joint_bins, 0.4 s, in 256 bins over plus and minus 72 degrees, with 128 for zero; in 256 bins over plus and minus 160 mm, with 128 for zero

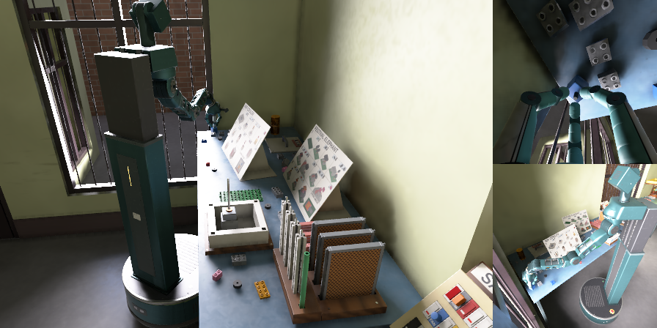R joints -19 47 57 -22 -65 -140, 679 167 813, 11 8 -99, -95 30 -8, 21, tips 0 -19 152, 16 9 152, -16 9 152. Torso joints 579. Base. Camera -1014 -1075 1565, 77 45 -44, 51 -86 -1

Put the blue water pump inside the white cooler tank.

128 128 128 128 128 128 21 128 131 128 125 126 128 131 125 128 128 128 128 128
